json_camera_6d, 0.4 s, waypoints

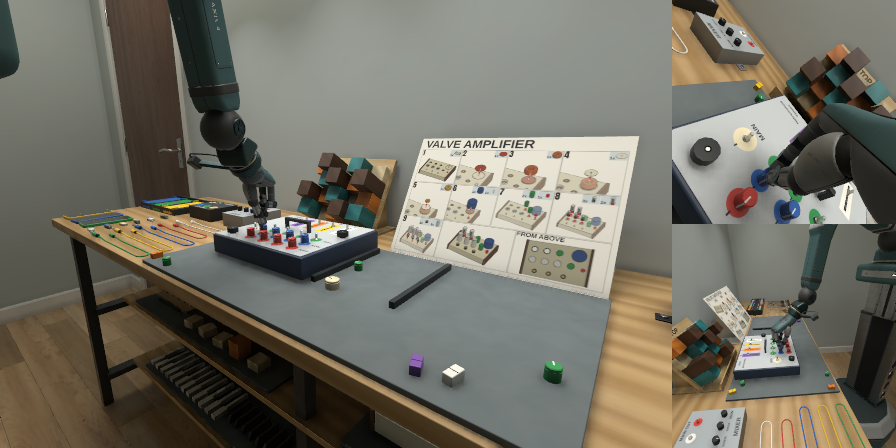R -165 -11 799, 4 95 32, 37 -31 88, 0, tips 15 41 125, 17 51 125, 7 44 67. Base. Camera 266, -1 -97 -23
{"arm": {"position": [-0.165, -0.011, 0.799], "rotation": [-0.930, -0.079, 0.359, 0.365, -0.313, 0.877], "gripper": 0.000, "thumb": [0.015, 0.041, 0.125], "index": [0.017, 0.051, 0.125], "middle": [0.007, 0.044, 0.067]}, "base": [0.000, 0.000, 0.000]}

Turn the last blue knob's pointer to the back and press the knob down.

{"arm": {"position": [-0.160, -0.015, 0.793], "rotation": [-0.930, -0.076, 0.360, 0.366, -0.298, 0.882], "gripper": 0.000, "thumb": [0.015, 0.032, 0.124], "index": [0.015, 0.061, 0.125], "middle": [0.007, 0.043, 0.072]}, "base": [0.000, 0.000, 0.000]}
